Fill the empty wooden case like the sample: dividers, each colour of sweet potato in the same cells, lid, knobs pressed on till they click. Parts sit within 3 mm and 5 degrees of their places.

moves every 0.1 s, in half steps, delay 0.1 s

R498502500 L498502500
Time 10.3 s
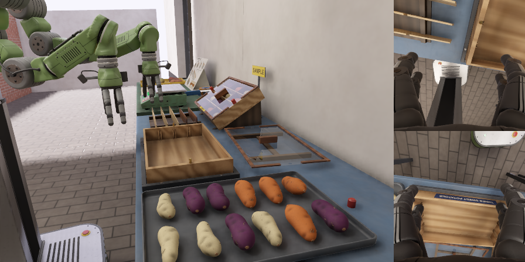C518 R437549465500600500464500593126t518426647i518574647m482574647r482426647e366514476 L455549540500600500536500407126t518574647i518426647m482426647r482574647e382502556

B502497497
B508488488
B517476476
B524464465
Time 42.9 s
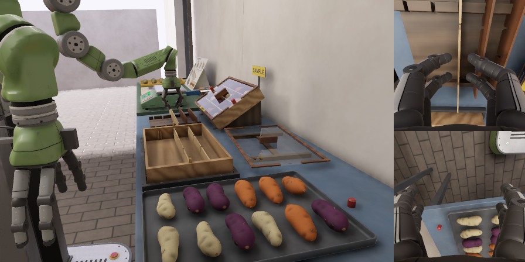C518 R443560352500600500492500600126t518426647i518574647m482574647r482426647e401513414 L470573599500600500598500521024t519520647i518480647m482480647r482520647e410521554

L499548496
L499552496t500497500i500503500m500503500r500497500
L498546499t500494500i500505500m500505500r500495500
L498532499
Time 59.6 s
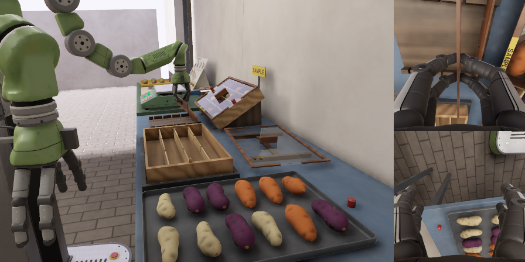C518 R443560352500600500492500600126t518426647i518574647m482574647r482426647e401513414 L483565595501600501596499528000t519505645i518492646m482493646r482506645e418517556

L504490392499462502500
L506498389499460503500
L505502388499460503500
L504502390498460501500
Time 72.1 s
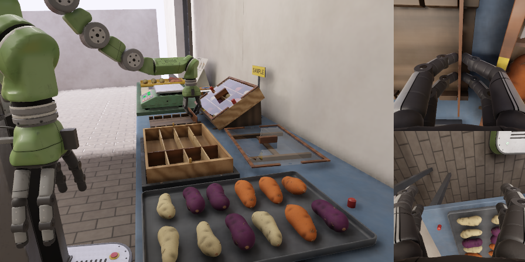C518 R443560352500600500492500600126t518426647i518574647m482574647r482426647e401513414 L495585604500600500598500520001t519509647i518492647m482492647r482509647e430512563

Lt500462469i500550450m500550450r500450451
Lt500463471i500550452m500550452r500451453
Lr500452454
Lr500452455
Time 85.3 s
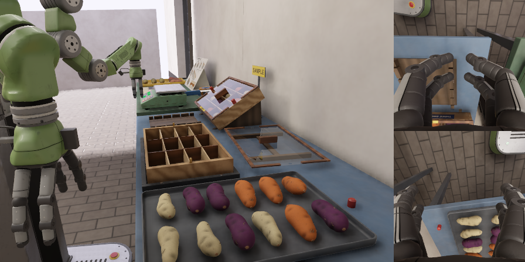C518 R444560353500600500492500600126t518427647i518572647m482572647r482428647e401514415 L423560620500600500481500598018t519517646i518483646m482483646r482516647e391521554

R572514570500492500500t500509499i500489499m500489499r500511499
R579516578499492498500t500507500i500496500m500496500r500504500
R581516580499494498500i500496500m500496500r500504500
R583516579502494499500t500507502i500481501m500481501r500519501
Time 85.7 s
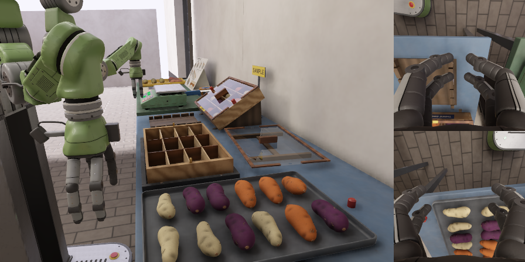C518 R458562366500600499488501599102t518441647i518559647m482559647r482441647e404516418 L423560620500600500481500598018t519517646i518483646m482483646r482516647e391521554

R583514579502492499500t500496500i500498500m500498500r500502500
R584514581501492498500t500499499
R584516581501492498500
R583518579501492497500
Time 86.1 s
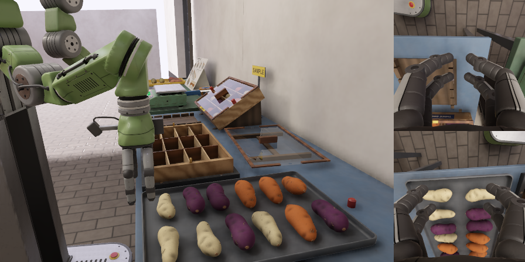C518 R475565383499600499483500598096t518441647i518553647m482553647r482447647e410517421 L423560620500600500481500598018t519517646i518483646m482483646r482516647e391521554

R583522579501492497500
R577530573499494498500
R565538562500494500500
R539542538
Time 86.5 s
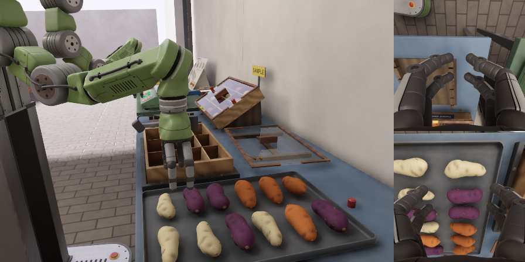C518 R492569399500600499478501597098t518443646i518556647m482556647r482444647e420518423 L423560621500600500481500598018t519517646i518483646m482483646r482516647e391521554

R517538516501498498500
R502524501
R499510498
hold
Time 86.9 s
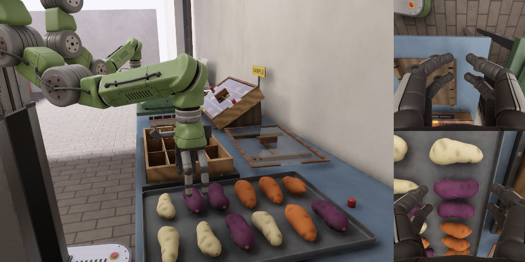C518 R498576405499600499476500597098t518443646i518556647m482556647r482444647e424519424 L423560621500600500481500598018t519517646i518483646m482483646r482516647e391521554

hold
hold
hold
R497500497
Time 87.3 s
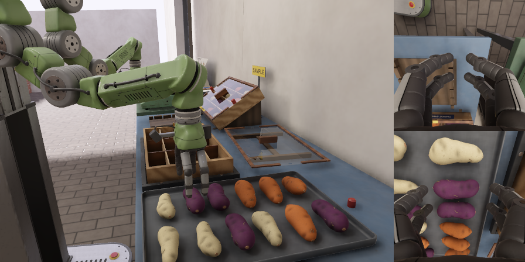C518 R498577405500600500476500597098t518443646i518556647m482556647r482444647e423519424 L423560621500600500481500598018t519517646i518483646m482483646r482516647e391521554

hold
hold
hold
R499516496
R500530494
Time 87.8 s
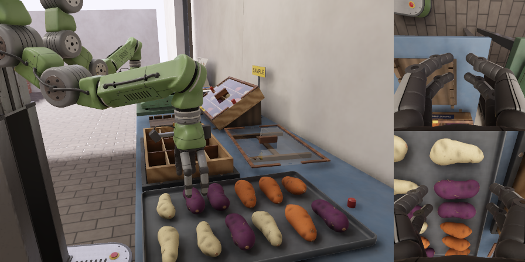C518 R498576404500600500476500597098t518443646i518556647m482556647r482444647e423519424 L423560621500600500481500598018t519517646i518483646m482483646r482516647e391521554

R500544494
R501548496502498499500t500505501i500498500m500498500r500502500
R499542496t500510501i500492500m500492500r500508500
R499528498t500513500i500489500m500489500r500511500
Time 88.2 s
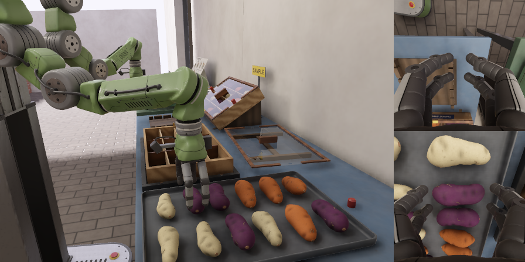C518 R498585403499600500475500597094t518445647i518556647m482556647r482444647e424521423 L423560620500600500481500598018t519517646i518483646m482483646r482516647e391521554

R498516501i500489500m500489500r500511500
Rt500496500i500500499m500500499r500500499
R498504501t500497500i500495500m500493500r500506500
Rt500503500i500489500m500487500r500513500
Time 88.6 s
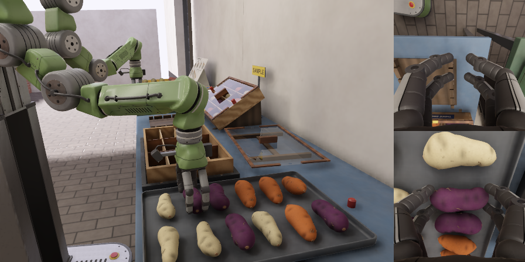C518 R498587403500600500475500597080t519452647i518548647m482549647r482451647e424521423 L423560621500600500481500598018t519517646i518483646m482483646r482516647e391521554

Rt500509500i500483500m500482500r500518500
hold
hold
R498488499i500486499
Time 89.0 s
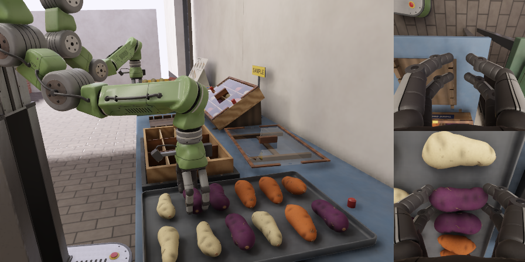C518 R498588403500600500475500597078t519451647i518545647m482546647r482453647e424521423 L423560621500600500481500598018t519517646i518483646m482483646r482516647e391521554

R498468499r500516499
R500442500i500488499m500487499
R498428507r500511499
R492428528500502500500i500507500m500506500r500494500
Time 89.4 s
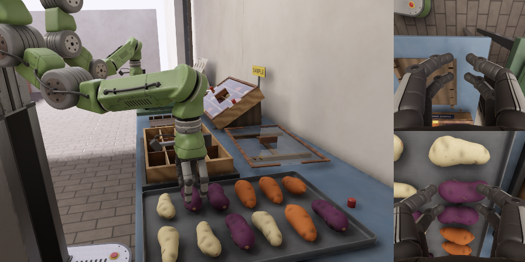C518 R498577403500600500475500597059t519459647i518533646m482533646r482467646e423519423 L423560620500600500481500598018t519517646i518483646m482483646r482516647e391521554

R484436551
R482460558
R490482536
hold
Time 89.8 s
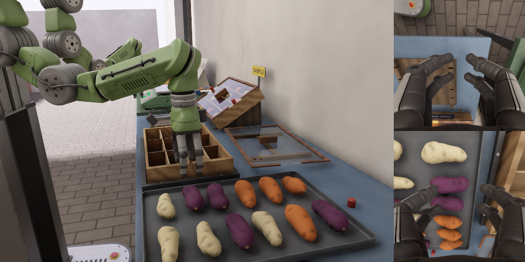C518 R495568413501600500476500597066t519459647i518541646m482540646r482460646e420518427 L423560621500600500481500598018t519517646i518483646m482483646r482516647e391521554

hold
R499502498500500500500
hold
hold
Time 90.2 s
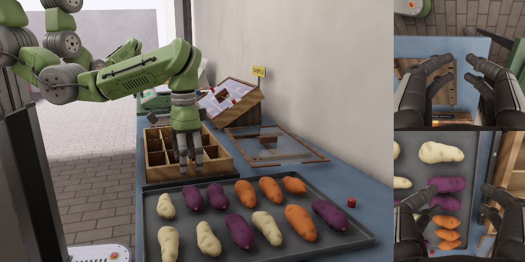C518 R496568413500600500476500597066t519459647i518541646m482540646r482459646e421518427 L423560620500600500481500598018t519517646i518483646m482483646r482516647e391521554

R503506482t500495499i500505500m500505500r500495500
R508514466500502500500t500490499i500510500m500511500r500489500
R510524459t500485500i500515500m500516500r500485500
R509532468m500512500r500488500
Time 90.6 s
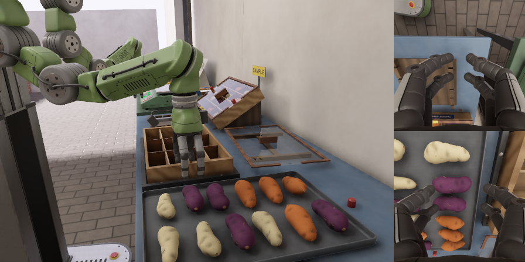C518 R497569409500600500477500597080t519452646i518547646m482547647r482452646e422518426 L423560621500600500481500598018t519517646i518483646m482483646r482516647e391521554

R504536480i500507500
R500534492
R499522496
hold
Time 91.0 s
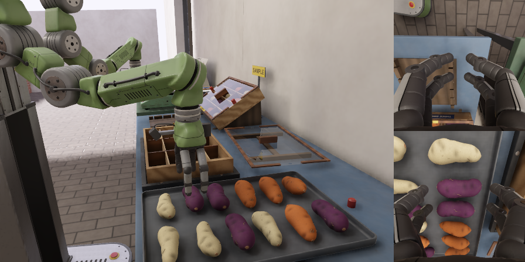C518 R498576405500600500477500597098t519443647i518557646m482556647r482443646e423519424 L423560621500600500481500598018t519517646i518483646m482483646r482516647e391521554

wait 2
R498504501
R498508501
R498512501
R498514499
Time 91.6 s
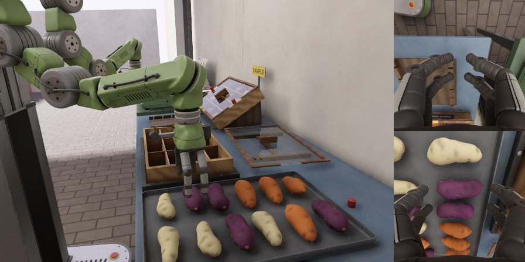C518 R498577405500600500477500597098t519443647i518557646m482556647r482443646e423520424 L423560621500600500481500598018t519517646i518483646m482483646r482516647e391521554

R499514498
R499512498
R500512500
R498514501
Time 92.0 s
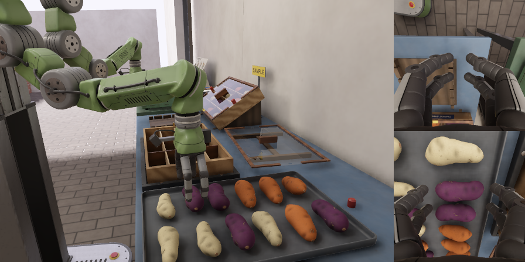C518 R498579405500600500477500597098t519443647i518557646m482556647r482443646e423520424 L423560621500600500481500598018t519517646i518483646m482483646r482516647e391521554

R498514501
R498514499
R498514499
R498514501
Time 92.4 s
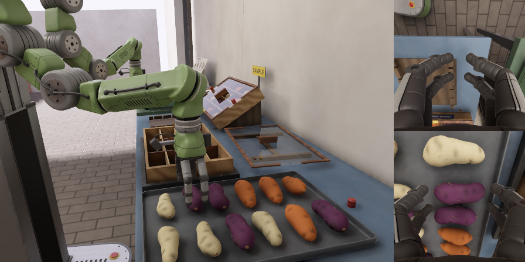C518 R498582405500600500477500597098t519443647i518557646m482556647r482443646e423521424 L423560621500600500481500598018t519517646i518483646m482483646r482516647e391521554

R498514501
R499514498
R499514498
R498512501
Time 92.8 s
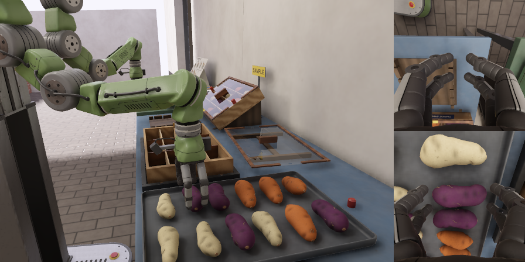C518 R498585405500600500477500597098t519443647i518557646m482556647r482443646e423522424 L423560621500600500481500598018t519517646i518483646m482483646r482516647e391521554

R498512501
R500512500
R499510498
R499506498
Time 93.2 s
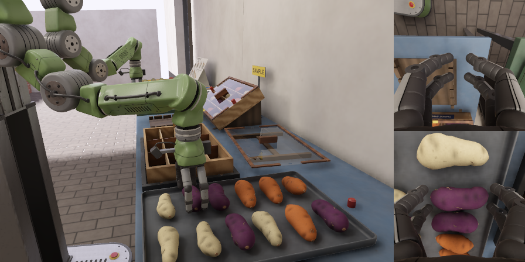C518 R498587405500600500477500597098t519443647i518557646m482556647r482443646e423522424 L423560621500600500481500598018t519517646i518483646m482483646r482516647e391521554

hold
hold
Rt500505500i500496500m500497500r500504500
R498502501t500511500i500490500m500491500r500510500
Rt500513500i500487500m500488500r500513500
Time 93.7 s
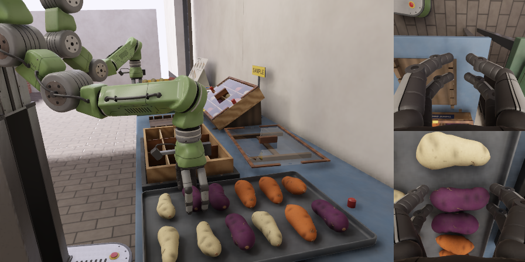C518 R498588405500600500477500597093t519446647i518555646m482555647r482445646e423522424 L423560621500600500481500598018t519517646i518483646m482483646r482516647e391521554

Rt500508500i500488500m500488500r500512500
Rt500494500i500499500m500499500r500501500
Rt500498500i500493500m500492500r500507500
Rt500505500i500486500m500486500r500514500
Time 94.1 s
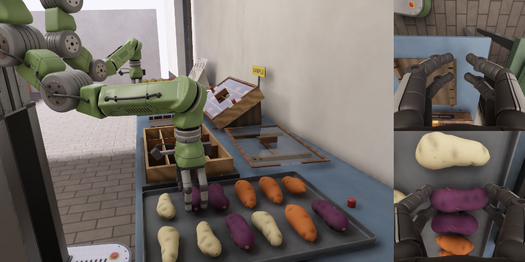C518 R498588405500600500477500597082t519450647i518548646m482549647r482451646e423522424 L423560621500600500481500598018t519517646i518483646m482483646r482516647e391521554

Rt500510500i500481499m500482499r500519499
Ri500483499
Rr500518499
Ri500485499
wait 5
R499486498
R498468499
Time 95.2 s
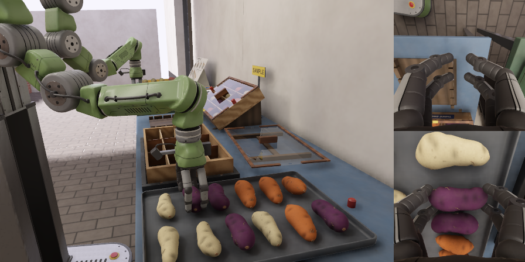C518 R498587405500600500477500597078t519450647i518545647m482546647r482453647e423522424 L423560621500600500481500598018t519517646i518483646m482483646r482516647e391521554

R500444500
R496430507
R493426525501502502500
R488436548
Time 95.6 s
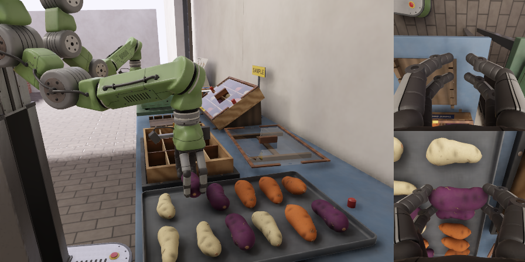C518 R497575406501600500477500597078t519450647i518545647m482546647r482454647e422520424 L423560620500600500481500598018t519517646i518483646m482483646r482516647e391521554

R481454573
R474470592
R471484603500502500500
R472494605
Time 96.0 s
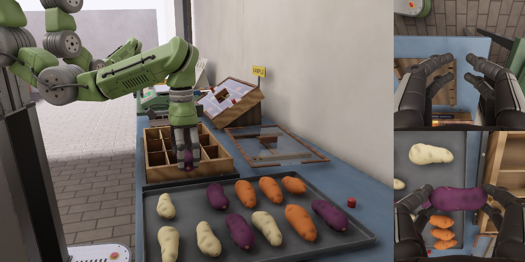C518 R493566424500600499478501598078t519450647i518545647m482546647r482454647e417519431 L423560621500600500481500598018t519517646i518483646m482483646r482516647e391521554

R471502603502502501500
R472504601
R473508596
R476512585500502500500
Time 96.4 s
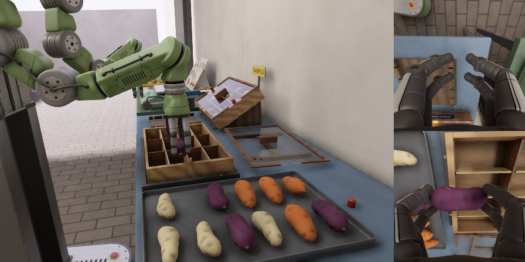C518 R488566443500600500479500598078t519450647i518545647m482546647r482454647e413521435 L423560621500600500481500598018t519517646i518483646m482483646r482516647e391521554

R483516562
R490520535
R496514514
hold
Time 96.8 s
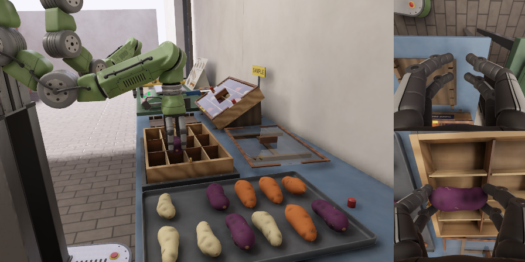C518 R485570454500600499480501598078t519450647i518545647m482546647r482454647e411523438 L423561621500600500481500598018t519517646i518483646m482483646r482516647e391521554

R499502498502500499500
hold
hold
R501520496
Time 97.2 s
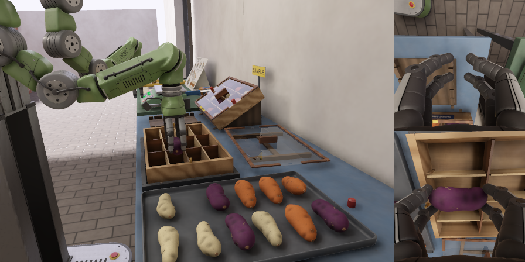C518 R485570454500600500480500598078t519450647i518545647m482546647r482454647e411523438 L423560621500600500481500598018t519517646i518483646m482483646r482516647e391521554

R502540493
R501554496
R501554498
R499544498
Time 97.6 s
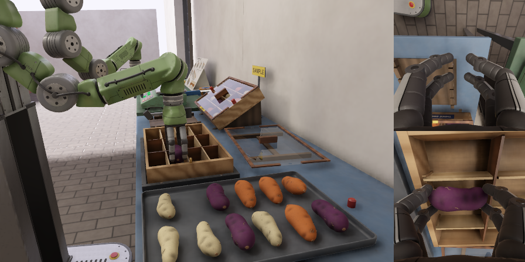C518 R485578453500600500480500598078t519450647i518545647m482546647r482454647e411525438 L423560621500600500481500598018t519517646i518483646m482483646r482516647e391521554

R499532498t499507500i501489499m501489499r501513499
Rt500502500i500496500m500496500r500504500
R498506499t500499500i500501500m500501500r500499500
R497502497t500498500m500501500r500498500
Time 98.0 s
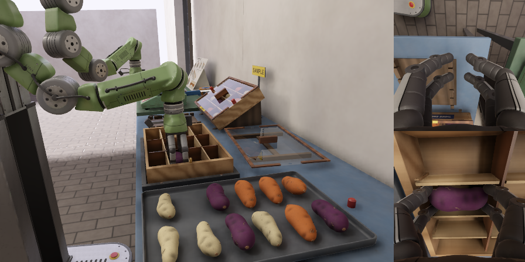C518 R485583454500600499480501598080t519450647i518546647m482547647r482454647e410527438 L423561621500600500481501598018t519517646i518483646m482483646r482516647e391521554

R497498497t500498500i500501500m500501500r500498500
R499492496t500498500r500498500
R499490496
R499492496t500497500
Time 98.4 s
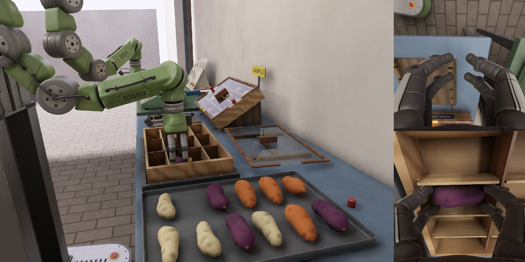C518 R485581453500600500480500598081t520450647i518547647m482548647r482452647e410527438 L423560621500600500481500598018t519517646i518483646m482483646r482516647e391521554

R498498499t500496500
Rt500496500
Rt500495500
R499500498
R499486496t499495499
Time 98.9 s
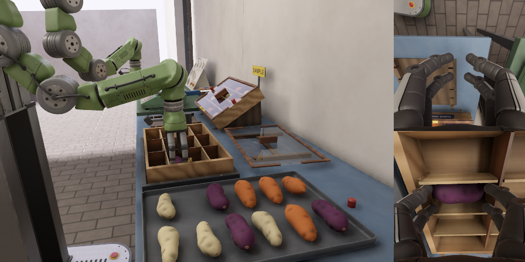C518 R485581453500600500480500598082t520449647i518547647m482548647r482451647e410526438 L423561621500600500481500598018t519517646i518483646m482483646r482516647e391521554

R501470496t499493499i500502500m500502500r500497500
R507456488t499488498i500509500m500509500r500492500
R513454475t500496500i500509500r500492500
R528460449t500501500i500507500
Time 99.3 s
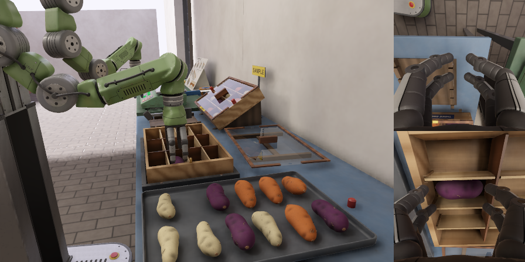C518 R486575452500600500480500598092t519442646i518550647m482551647r482449647e411525438 L423560621500600500481500598018t519517646i518483646m482483646r482516647e391521554

R544472426
R555484412500498500500
R555496408
R555500408
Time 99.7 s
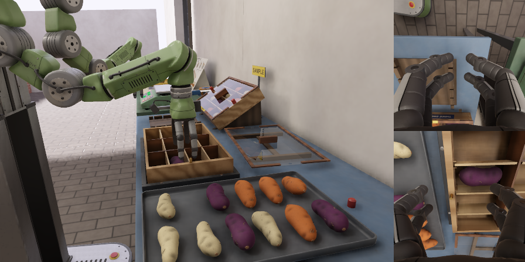C518 R494569439500600501479500598098t519443646i518557647m482557647r482443647e419521435 L423560621500600500481501598018t519517646i518483646m482483646r482516647e391521554

R555500408
R555504408
R555510408
R548520418
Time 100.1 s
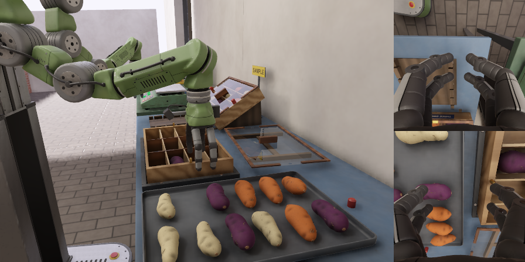C518 R506569420500600501479499598098t519443646i518557647m482557647r482443647e430517428 L423560621500600500481501598018t519517646i518483646m482483646r482516647e391521554

R538530434499498498500
R524536461
R510534484
R499522498
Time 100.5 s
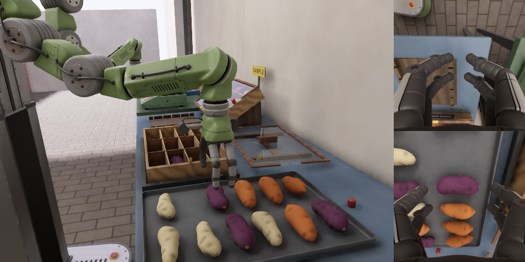C518 R514574406499600501478499598098t519443646i518557647m482557647r482443647e439513422 L423560620500600500481500598018t519517646i518483646m482483646r482516647e391521554

hold
R498502501
hold
hold
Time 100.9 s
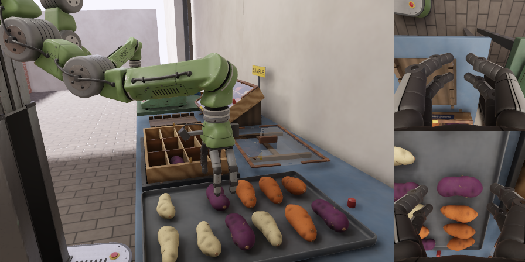C518 R514577406500600500478500598098t519443646i518557647m482557647r482443647e439514422 L423560620500600500481500598018t519517646i518483646m482483646r482516647e391521554

hold
R499502502
hold
hold
hold
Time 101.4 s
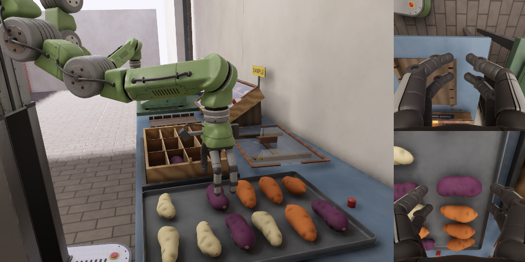C518 R514577406500600500478500598098t519443646i518557647m482557647r482443647e439514422 L423560621500600500481500598018t519517646i518483646m482483646r482516647e391521554

R498514499
R497528497
R497542497
R497546497t500507500i500498500m500498500r500502500
R498540499t500512500i500492500m500492500r500508500
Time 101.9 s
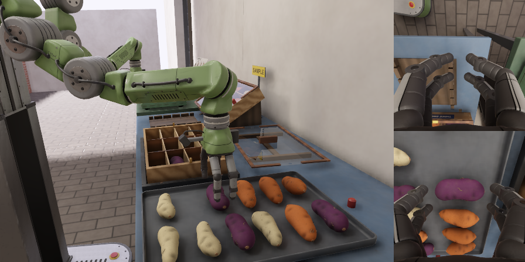C518 R514583406500600501478499598098t519443646i518557647m482557647r482443647e439515422 L423560621500600500481500598018t519517646i518483646m482483646r482516647e391521554

R498530499t500514500i500489500m500488500r500511500
R499516498t500508500i500488500m500488500r500512500
Rt500498500i500500499m500499500r500504500
Ri500495500m500493500r500505500
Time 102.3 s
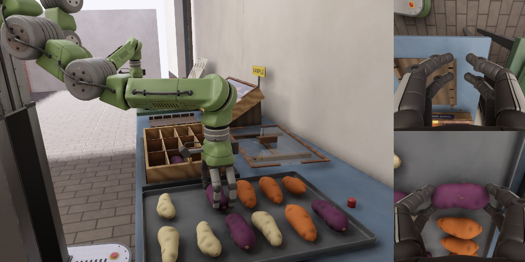C518 R514588406500600500478500598078t519454646i518548647m482550647r482452647e440515422 L423560621500600500481500598018t519517646i518483646m482483646r482516647e391521554

Rt500502501i500488500m500486500r500512500
Rt500507500i500482499m500481499r500518499
Ri500484499
Ri500486499
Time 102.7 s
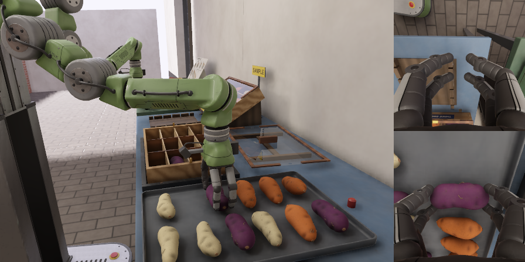C518 R514588406500600500478500598078t519452647i518546647m482548647r482452647e439515422 L423560621500600500481500598018t519517646i518483646m482483646r482516647e391521554

Rt499507500m500485500
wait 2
R498484499
R498464499
R499436502
R493420513
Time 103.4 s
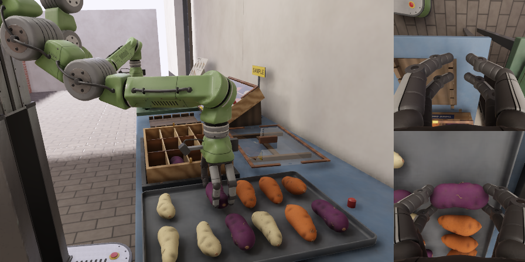C518 R514583406500600500478500598077t519452647i518545647m482547647r482452647e438515422 L423560620500600500481500598018t519517646i518483646m482483646r482516647e391521554

R480418538
R465434563
R451458586
R446476598501500502500e452508540 Le500502500
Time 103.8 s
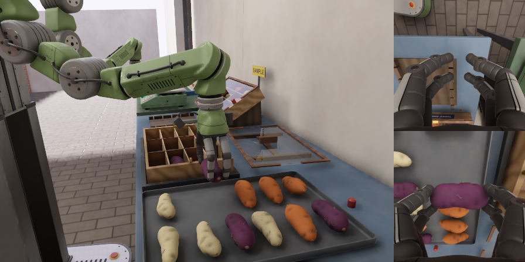C518 R510569412501600500478500598077t519452647i518545647m482547647r482452647e434515425 L423560620500600500481500598018t519517646i518483646m482483646r482516647e391521554

R444492605
R444498605
R443502606501500502500
R442502604
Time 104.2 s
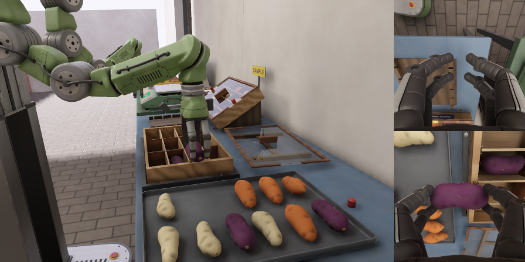C518 R500566433501600500478500598077t519452647i518545647m482547647r482452647e424518433 L423561621500600500481500598018t519517646i518483646m482483646r482516647e391521554

R442502604
R444502603
R444502603502502501500
R442502604
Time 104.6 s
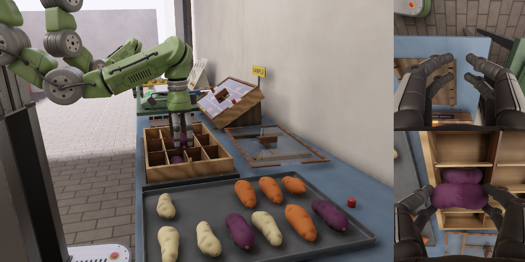C518 R488566454500600499478501598077t519452647i518545647m482547647r482452647e415521439 L423560621500600500481500598018t519517646i518483646m482483646r482516647e391521554

R444500603
R444502603
R444502603
R444502603
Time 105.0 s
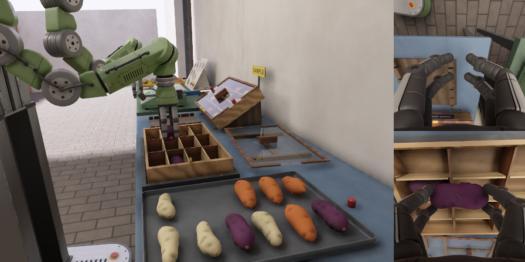C518 R477566476500600500479500598077t519452647i518545647m482547647r482452647e409523443 L423560621500600500481500598018t519517646i518483646m482483646r482516647e391521554

R444500605
R444502603
R446504598
R452510588
